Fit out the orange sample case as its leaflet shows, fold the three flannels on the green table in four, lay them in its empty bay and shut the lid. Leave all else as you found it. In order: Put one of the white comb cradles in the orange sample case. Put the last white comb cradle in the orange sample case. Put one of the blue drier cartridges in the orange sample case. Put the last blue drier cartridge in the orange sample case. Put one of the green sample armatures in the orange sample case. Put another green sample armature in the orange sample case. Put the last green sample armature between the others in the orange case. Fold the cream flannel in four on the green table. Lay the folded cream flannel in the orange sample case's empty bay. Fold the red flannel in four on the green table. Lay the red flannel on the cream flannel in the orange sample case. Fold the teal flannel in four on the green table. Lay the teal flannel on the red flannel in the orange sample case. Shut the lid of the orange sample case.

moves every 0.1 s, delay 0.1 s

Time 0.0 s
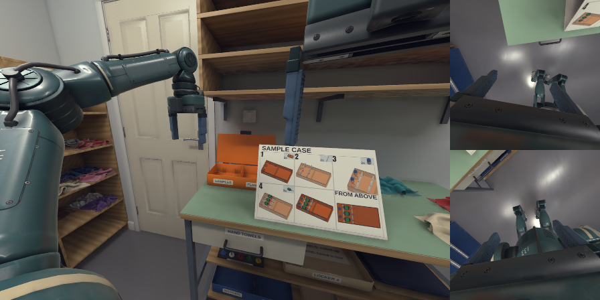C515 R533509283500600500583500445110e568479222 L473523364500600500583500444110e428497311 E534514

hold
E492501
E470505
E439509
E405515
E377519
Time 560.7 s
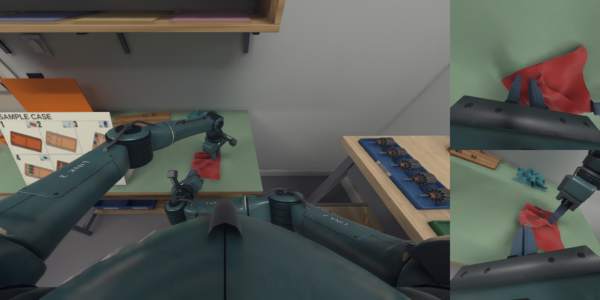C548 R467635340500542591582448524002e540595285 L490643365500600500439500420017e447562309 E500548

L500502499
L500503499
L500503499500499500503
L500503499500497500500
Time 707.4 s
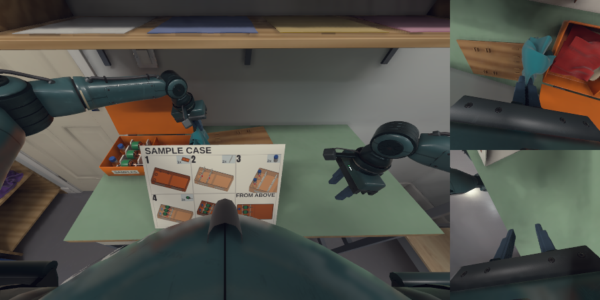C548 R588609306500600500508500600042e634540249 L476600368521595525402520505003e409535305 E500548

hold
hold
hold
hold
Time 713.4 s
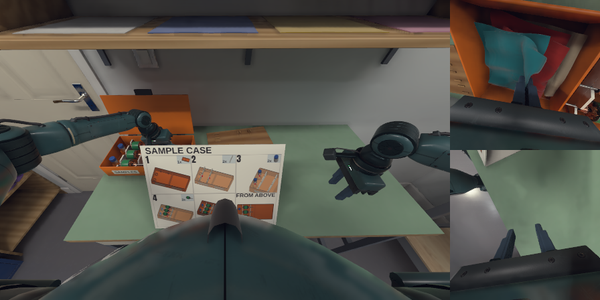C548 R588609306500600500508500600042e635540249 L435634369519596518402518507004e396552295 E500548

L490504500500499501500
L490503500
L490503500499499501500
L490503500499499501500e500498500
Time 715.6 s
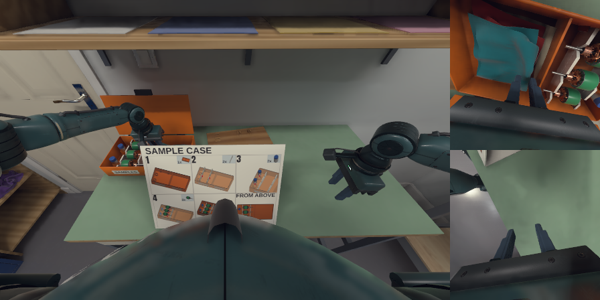C548 R588609306500600500508500600042e635540249 L424627369506598519400507499018e394546294 E500548

L507489496499496499503
L510489494499496498500
L510489495499497498504
L509488495499497498500e498491499
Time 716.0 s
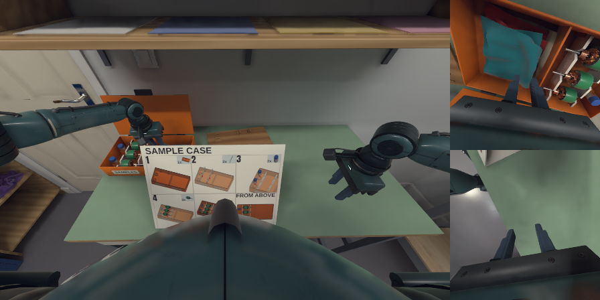C548 R588609306500600500508500600042e634540249 L427623367508598518401509493027e392544293 E500548

L510488495499496498503
L510488494499496498500
L510489494499497499503
L510489495499496499500
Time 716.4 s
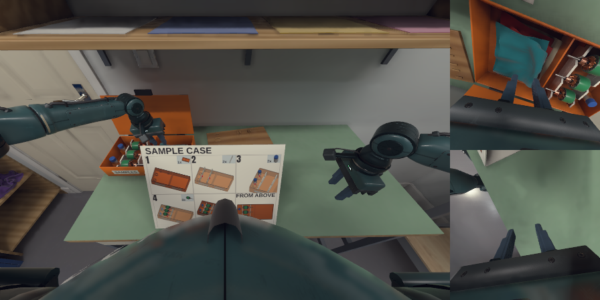C548 R588609306500600500508500600042e635540249 L431619365509598517401511489030e392542293 E500548

L510489495499496498500
L506493497
hold
hold
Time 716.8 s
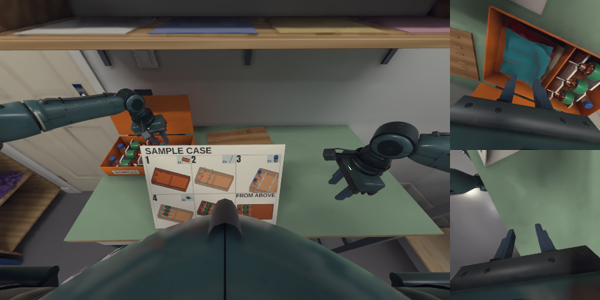C548 R588609306500600500508500600042e634540249 L434614363510598517402513484033e391540293 E500548

L496495499503494498504
L492489497505487497509
L489485496506484496500
L489485497506484495504
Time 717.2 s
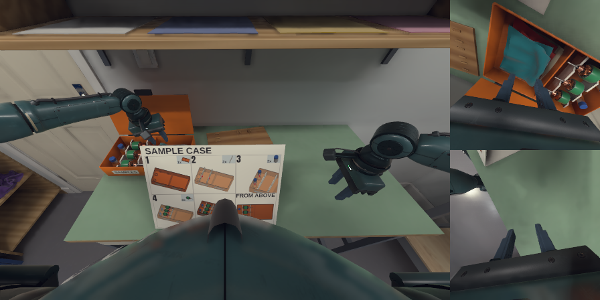C548 R588609306500600500508500600042e634540249 L433612363511597521404516476042e388539290 E500548

L489486497506484495500
L489486497506484496504
L489485497506484496500e489492485
L488485497506484495505
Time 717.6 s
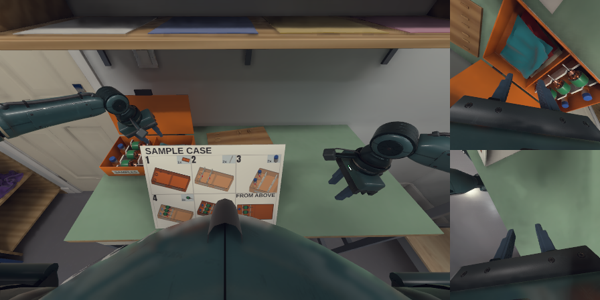C548 R588609306500600500508500600042e635540249 L428605361511594533415526454050e381537281 E500548

L488486496505484495500
L489486497505485495500
L491486503506485494503
L492487510507486493505
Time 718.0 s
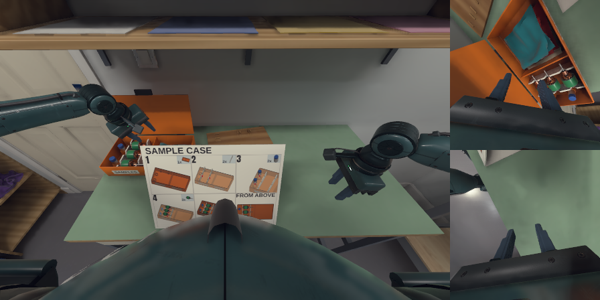C548 R588609306500600500508500600042e635540249 L423599360509590542429536439058e377536275 E500548

L493489514508487492500
L493489515508487492503
L494488514508487492500
L493488513508487492503
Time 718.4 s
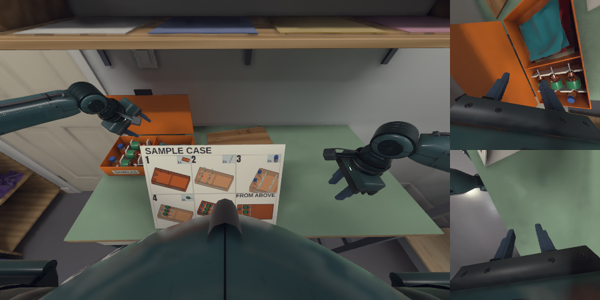C548 R588609306500600500508500600042e635540249 L421595365510585552445548432063e376536273 E500548

L493488513508487492500
L493488514508487492503
L493488514508486492500
L492488514508486492503
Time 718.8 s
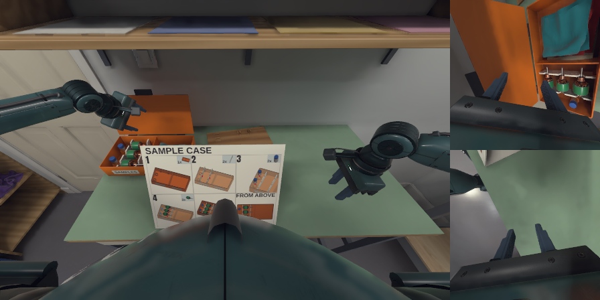C548 R588609306500600500508500600042e635540249 L418589371508576564467563429069e375537272 E500548

L492488513508487492500
L492488513507487492503
L493488513507487492500
L493488513508488492500
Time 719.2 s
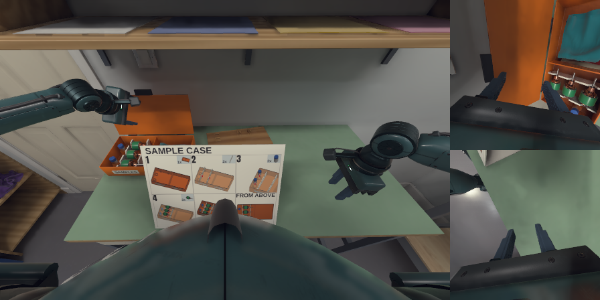C548 R588609306500600500508500600042e635540249 L414584377503569573489573432075e376538273 E500548

L495493508505492495500
L498497503
hold
hold
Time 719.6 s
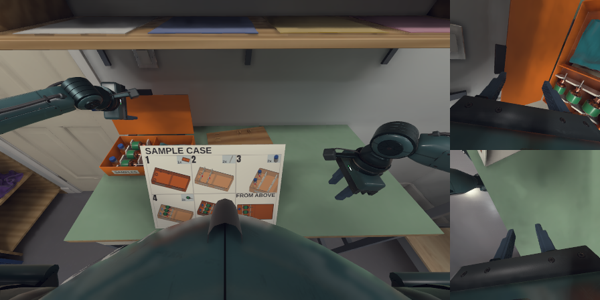C548 R588609306500600500508500600042e635540249 L413582380500564577500577436075e376538273 E500548

L503510493494500500492
Re501500500 L505520487488500500484e503496505
L507525485485500500500
L507525486485500500486
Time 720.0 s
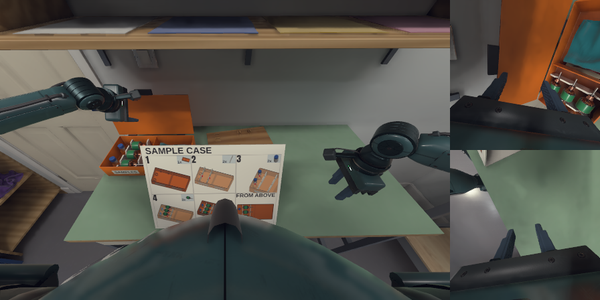C548 R588609306500600500508500600042e635540249 L414587376500572569500569428061e377537275 E500548

L507525485484500500500
L506525484484500500492
L507523485485500499500
L507524485485500499493
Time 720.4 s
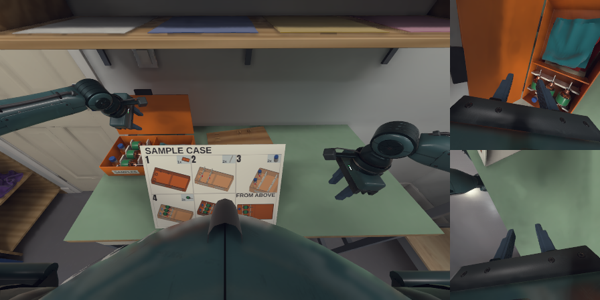C548 R588609306500600500508500600042e635540249 L417597370500586552500552414044e379538279 E500548

L509525490485500499500
L511527495485500499494
L513528497485500498500
L512527497485501498493e519506521
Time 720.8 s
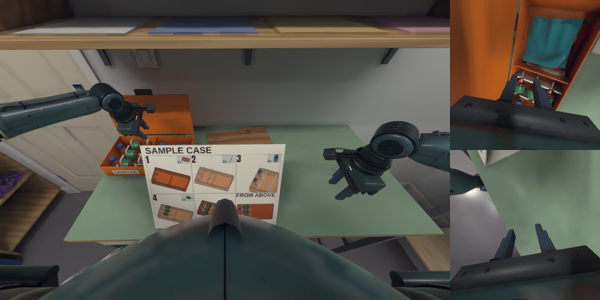C548 R588609306500600500508500600042e635540249 L420606367501594535500535406030e383540284 E500548

L512527497484501498500e522507522
L512527498484500498493e525511523
L513527497485500498500e525514520
L512526497486500498500e526515519
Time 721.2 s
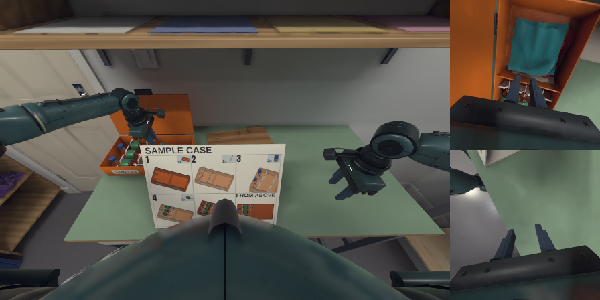C548 R588609306500600500508500600042e635540249 L425619366504599510501510401016e395545295 E500548

L507522498491500499500e520512514
L502518499
L499516500
L498516499
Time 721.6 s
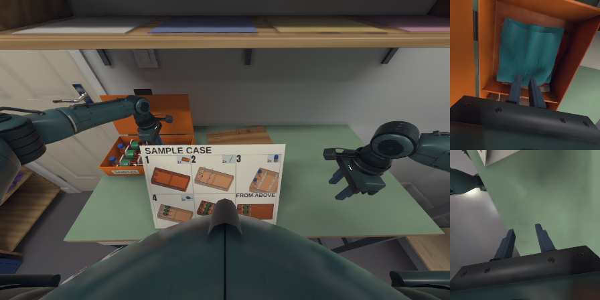C548 R588609306500600500508500600042e634540249 L428627365505600500501500400016e400548298 E500548

L498513500
L497509500
L497508500
L497507500
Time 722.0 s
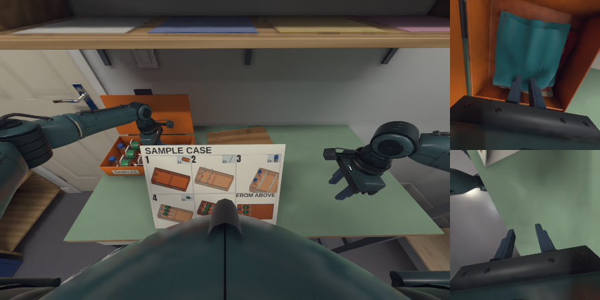C548 R588609306500600500508500600042e635540249 L427632365505600500500500400016e401551299 E500548

L498507500
L498507500
L498505500
hold
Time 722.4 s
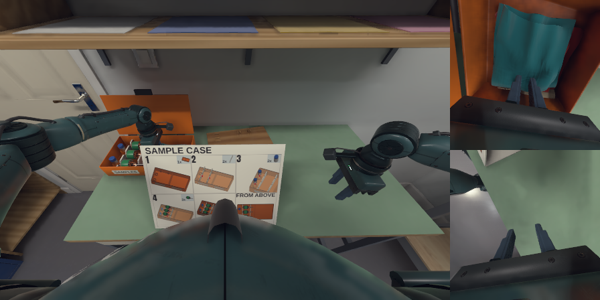C548 R588609306500600500508500600042e635540249 L426635365505600500500500400016e401553298 E500548

hold
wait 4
L500499500
hold
hold
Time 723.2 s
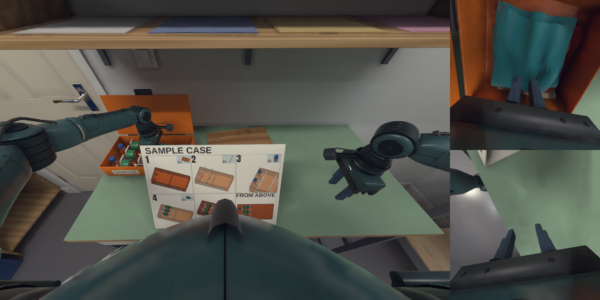C548 R588609306500600500508500600042e635540249 L426635365505600500501500400016e401553298 E500548

hold
L500503500
L500505500499501500500
L500506500
L501506500
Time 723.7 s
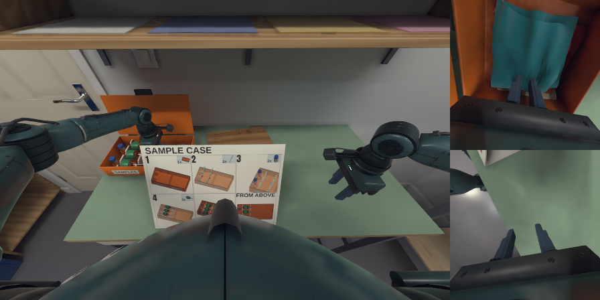C548 R588609306500600500508500600042e635540249 L426637365505600499500500400016e402554299 E500548

hold
hold
L499500500
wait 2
L499501500
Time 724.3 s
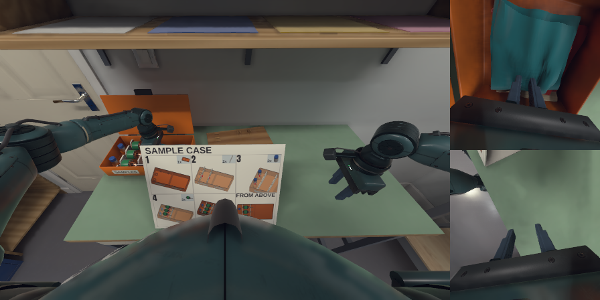C548 R588609306500600500508500600042e635540249 L426638365505600500500500400016e403555299 E500548

L499502500
hold
hold
hold
L501502500501499500500
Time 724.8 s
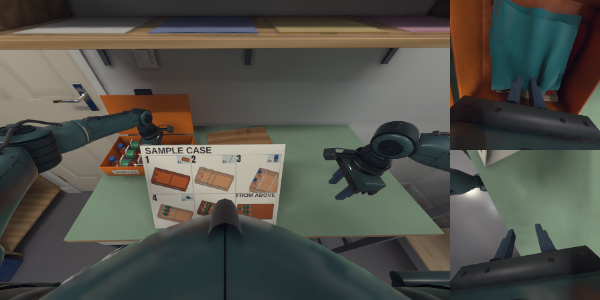C548 R588609306500600500508500600042e635540249 L426638365505600500500500400016e403555299 E500548

hold
L500502500
L500501500
hold
hold
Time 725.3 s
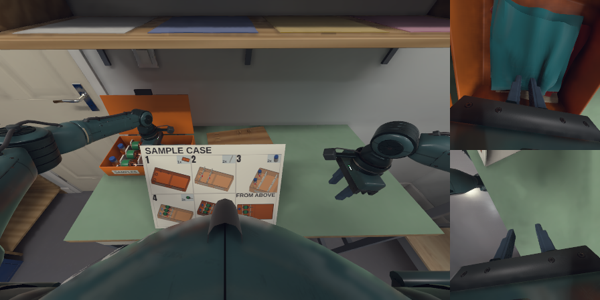C548 R588609306500600500508500600042e635540249 L426639365505600500501500400016e402555299 E500548

L500501500
L500502500
L500502500499501500500
hold
hold
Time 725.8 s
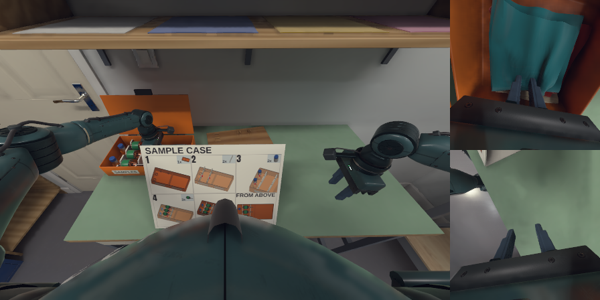C548 R588609306500600500508500600042e635540249 L426639365505600500500500400016e403555299 E500548

hold
L500500500500499500510
L500500500500499500520
hold
hold
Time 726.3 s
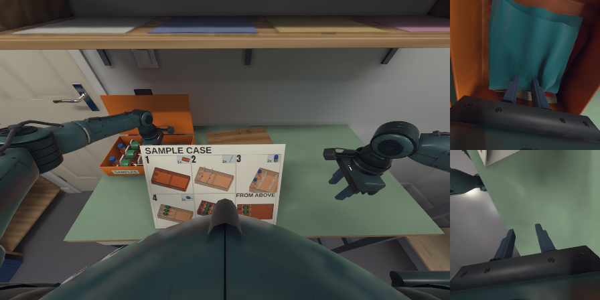C548 R588609306500600500508500600042e635540249 L426639365505600500501500400029e403555299 E500548

hold
L499501500500500500511
hold
hold
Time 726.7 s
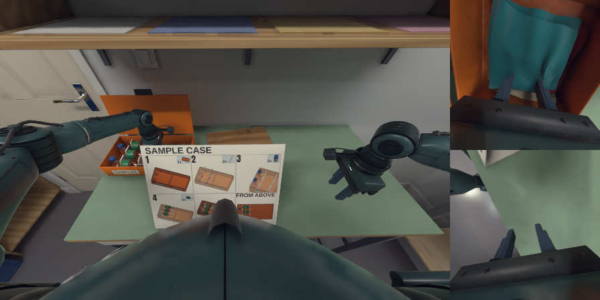C548 R588609306500600500508500600042e634540249 L426639365505600500501500400046e403555299 E500548

hold
L499502501500500500511
hold
L500502500
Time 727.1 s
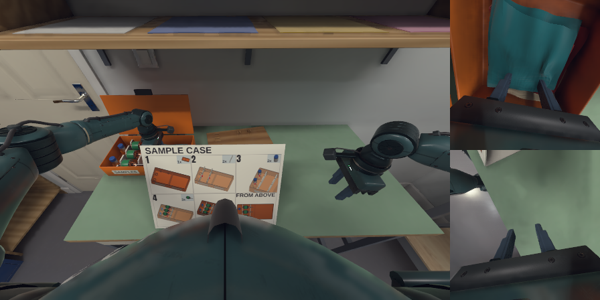C548 R588609306500600500508500600042e634540249 L426639365505600500500500400056e403555299 E500548

hold
L499501500500500500511
hold
hold
